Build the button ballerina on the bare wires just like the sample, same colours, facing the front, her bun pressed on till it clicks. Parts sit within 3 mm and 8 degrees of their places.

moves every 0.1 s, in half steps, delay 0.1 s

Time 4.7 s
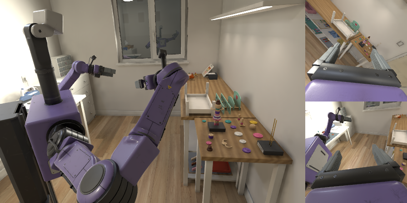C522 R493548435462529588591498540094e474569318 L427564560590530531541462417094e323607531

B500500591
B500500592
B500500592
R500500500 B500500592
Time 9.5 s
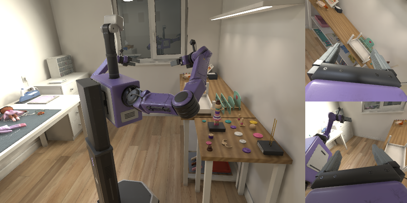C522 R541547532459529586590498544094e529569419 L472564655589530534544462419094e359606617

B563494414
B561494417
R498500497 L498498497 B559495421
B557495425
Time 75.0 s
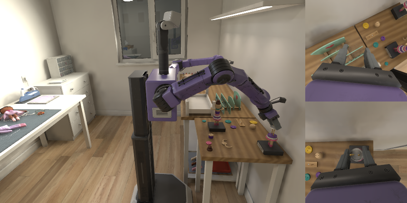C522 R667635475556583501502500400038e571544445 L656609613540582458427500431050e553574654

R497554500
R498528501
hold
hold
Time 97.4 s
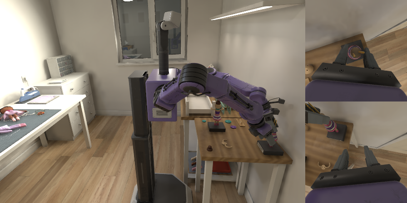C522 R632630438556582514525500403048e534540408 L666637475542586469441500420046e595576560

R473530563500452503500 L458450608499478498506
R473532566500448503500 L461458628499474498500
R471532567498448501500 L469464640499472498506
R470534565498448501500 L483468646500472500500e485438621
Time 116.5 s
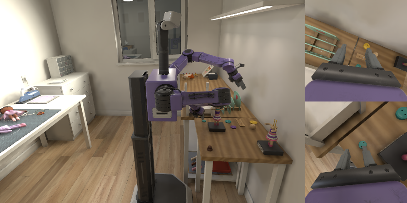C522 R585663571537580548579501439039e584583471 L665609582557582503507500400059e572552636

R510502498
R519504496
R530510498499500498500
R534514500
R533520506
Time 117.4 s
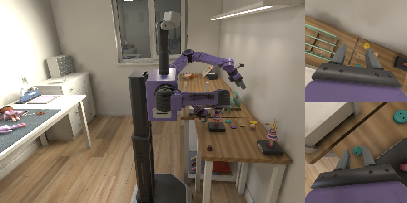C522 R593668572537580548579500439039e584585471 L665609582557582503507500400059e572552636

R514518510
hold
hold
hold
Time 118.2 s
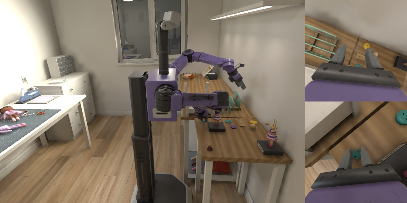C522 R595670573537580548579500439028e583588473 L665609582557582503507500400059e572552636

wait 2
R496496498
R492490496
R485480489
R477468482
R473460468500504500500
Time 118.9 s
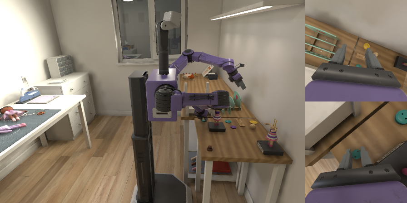C522 R594669573537580548579500439028e583587472 L665609582557582503507500400059e572552636

R473454455498512501500
R480454436498522501500
R491454421500532500500e501456453
R499454405500542500500e499450447
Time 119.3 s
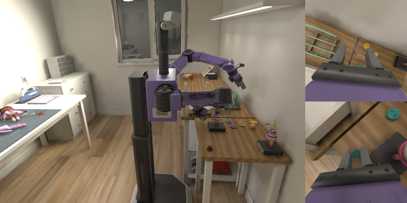C522 R590662565540580545575500434028e584582468 L665609582557582503507499400059e572552636

R507454395500548500500
R509456388500552500500
R513456386498552501500
R518458390498552501500
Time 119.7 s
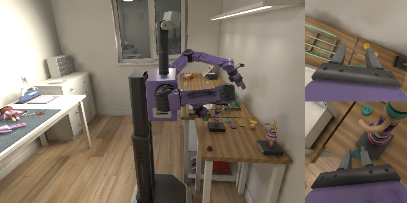C522 R591655552548580536559500419028e584575459 L665609582557582503506499400059e572552636

R526456394498554501500
R540458401500554500500
R555458408500554500500
R571458416499554498500
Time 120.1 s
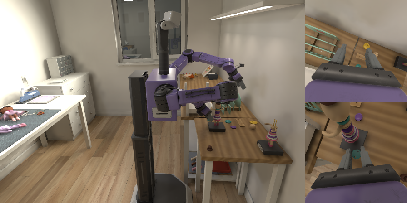C522 R595648533557580519531501405028e581569450 L665609582557582503506500400059e572552636

R580460422497554500500
R586460427497554500500
R587460429500552500500
R587458429500552500500
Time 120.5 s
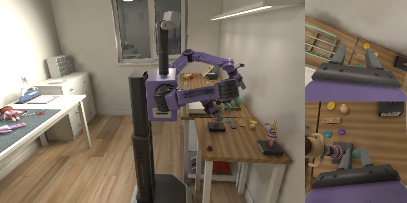C522 R607641521560580501503500400028e579565443 L665609582557582503507500400059e572552636

R587458429500552500500
R587460429500552500500
R585460430500552500500
R585458430500552500500
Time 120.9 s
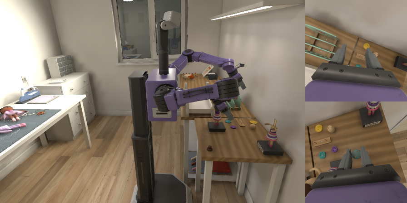C522 R621635510558580485474500403028e577562440 L665609582557582503507500400059e572552636

R584458431500552500500
R584458431499552498500
R584460431499552498500
R585460433499552498500
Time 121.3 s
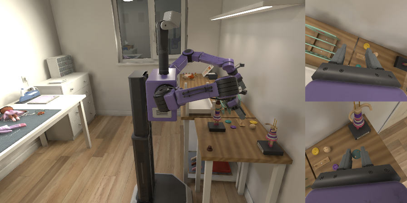C522 R634629499551580469448500414028e577560441 L665609582557582503507500400059e572552636

R585460433500552500500
R583460434500552500500
R582460435500552500500
R575464440499548498500
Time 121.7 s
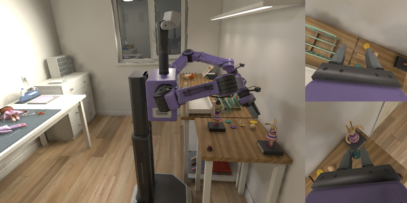C522 R648622488540580456426500432028e578559445 L665609582557582503507500400059e572552636

R568468447499542498500
R553474460499532498500
R536480472499522498500
hold
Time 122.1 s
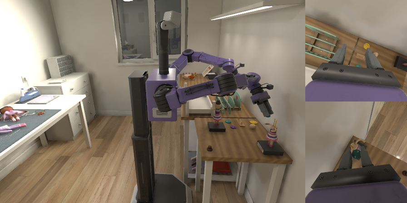C522 R658618480529580448413500451028e580560453 L665609582557582503507500400059e572552636

R509494491500506500500
hold
hold
hold
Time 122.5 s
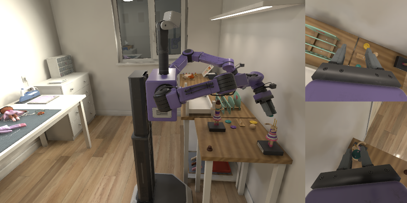C522 R660616479527580447411500454028e581561455 L665609582557582503507500400059e572552636

hold
R508502490
R516502481
R525506470
R529508468499498498500
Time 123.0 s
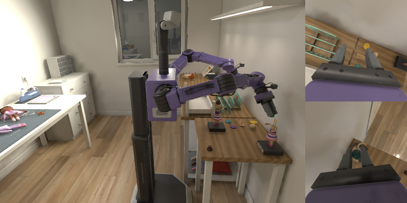C522 R661617477527580447411500454028e581561455 L665609582557582503507500400059e572552636

R523514474
R516516484
R507516493
R502512499
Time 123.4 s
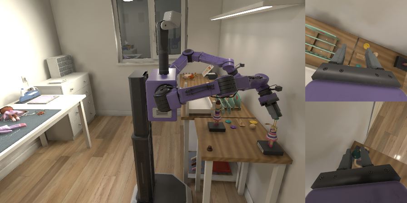C522 R665619473528580447411500454028e581563455 L665609582557582503507500400059e572552636

R500508500
hold
hold
hold
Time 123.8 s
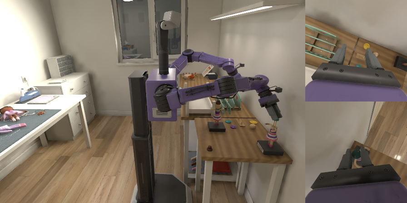C522 R665620473528580447411500454028e582564455 L665609582557582503507500400059e572552636

hold
R500514500
R500530500
R500550500
R500560500
R500554500
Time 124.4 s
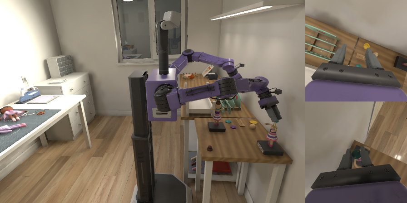C522 R665624473528580447411500454028e582566455 L665609582557582503507500400059e572552636

R500538500
R500520500
hold
hold
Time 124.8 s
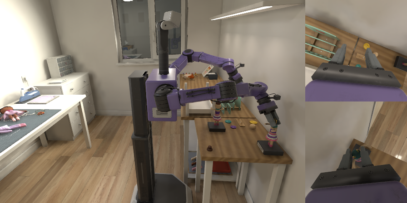C522 R665631473528580447411500454028e583570455 L665609582557582503507500400059e572552636

hold
R500500500500500500510
hold
hold
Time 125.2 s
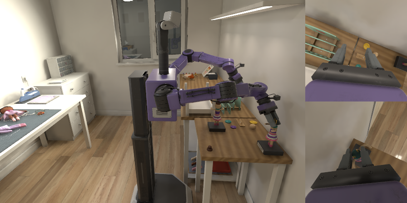C522 R665631473528580447411500454039e583570455 L665609582557582503507500400059e572552636

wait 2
R497492502
R493486507 L499502498
R481480521501500502500 L501508492
R464480535 L502518482
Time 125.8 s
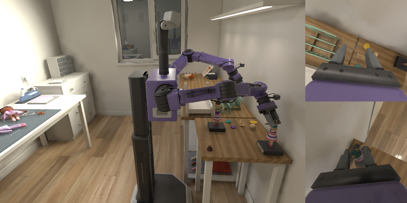C522 R665630474528580447411500454038e583569455 L665609582557582503507500400059e572552636

R439488548 L505538465
R414500551503498500500 L506558447
R390512546 L510578427
R375520534504498502500 L511592411
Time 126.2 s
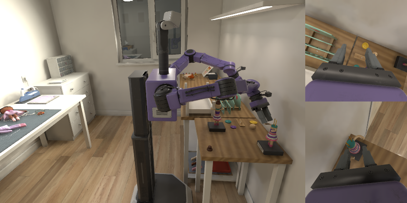C522 R655628481528580447412500453038e582566454 L666615577557582503507500400059e575552634

R364528522 L510600403502500499500
R360536513502498503500 L510606400
R361546505502498503500 L510606400
R362554499 L510608400
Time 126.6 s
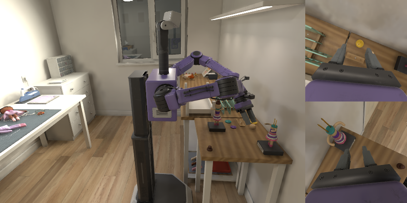C522 R635633485529581449413501452038e579562445 L668631562557582504507501400059e586555622

R363558496502500503500 L512606399
R364560495502500503500 L510604400
R364560495503500505500 L512596409
R364562495 L508582421
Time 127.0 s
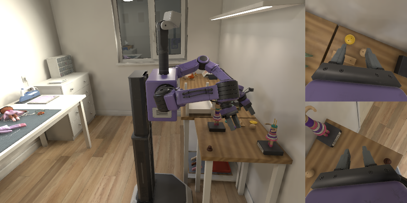C522 R613641485529582450413501451038e577563438 L670647547557582505507501400059e595563608

R364562495502498503500 L506562442
R366560494504498502500 L504542461
R377554496 L502522479
R393548494
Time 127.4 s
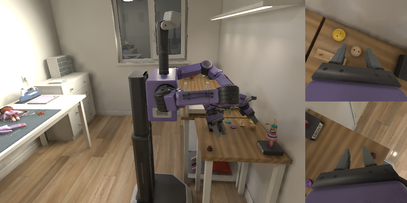C522 R593651484528583452413500450038e577568435 L671657537557582504507501400059e599571597

R420536498
R444526498501500502500
R468514500
R484506499 L500500500
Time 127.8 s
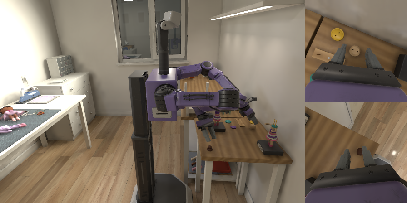C522 R580657483528584453414501450038e578573435 L671658537557582504507500400059e599572595

hold
hold
hold
hold
L504518502
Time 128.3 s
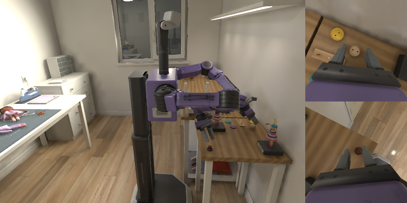C522 R579657483528584453414500450038e578574435 L671658537557582504507500400059e599572595

L508536501
L511556502
L511562502
L508554501
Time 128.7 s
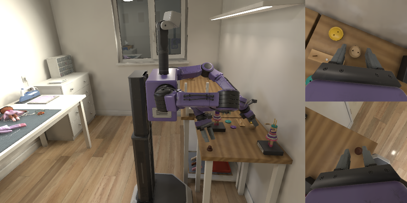C522 R579657483528584453414500450038e578574435 L672664537557582504507500400059e600575594

L503538500
hold
hold
hold
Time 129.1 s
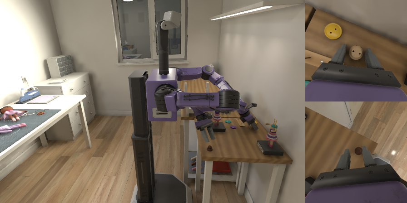C522 R579657483528584453414500450038e578574435 L673670537557582504507500400059e600579592

L500500500500500500460
L500500500500500500460
L500500500500500500460
L500500500500500500490
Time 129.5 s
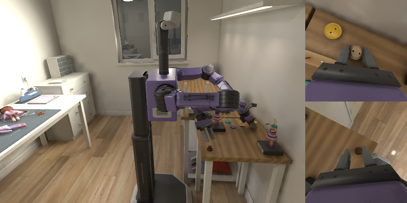C522 R579657483528584453414500450038e578574435 L673670537557582504507500400040e600580592

L500498500500500500490
L499494498500502500490
L498490497500504500500
L494484492500512500500
L489482488500520500500
L486484483500532500500
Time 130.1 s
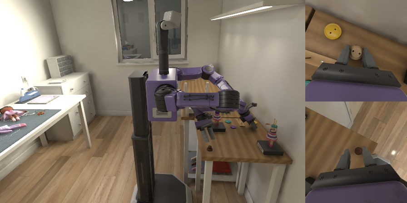C522 R579657483528584453414500450038e578574435 L672669536557582503505500400040e600579593

L481488479498540501500
L478492476498546501500
L474494474498550501500
L474496474500550500500
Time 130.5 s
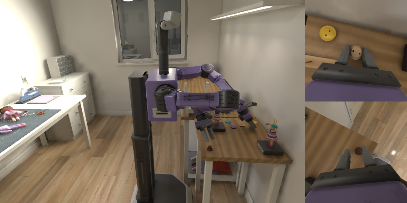C522 R579657483528584453414500450038e578574435 L670667534557582492486500401040e600577597

L474498474500552500500
L474498474500550500500
L472498474500550500500
L472496474500550500500
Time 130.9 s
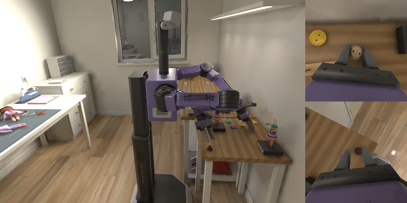C522 R579657483528584453414500450038e578574435 L666666529552582477459500409040e599576602

L473498475500550500500
L472498474500552500500
L471498476498552501500
L471496476498552501500
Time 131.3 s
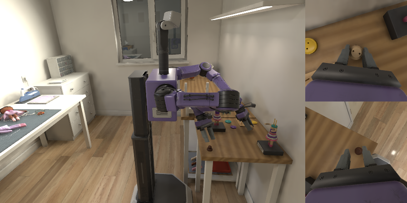C522 R579657483528584453414500450038e578574435 L661666525544582464436501423040e598575604

L471494476497550500500
L471496476499550498500
L471496476499550498500
L469498477500552500500
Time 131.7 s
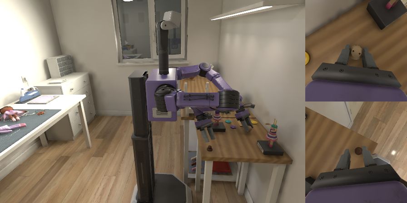C522 R579657483528584453414500450038e578574435 L657665522532582453418500443040e598577606

L469496477500552500500
L471498479500548500500
L476498483500542500500
L481498487500532500500
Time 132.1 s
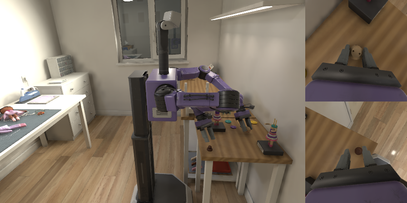C522 R579657483528584453414500450038e578574435 L652665518518582446405500468040e597583608

L486500490500522500500
L492504496
L496510498
L500518500
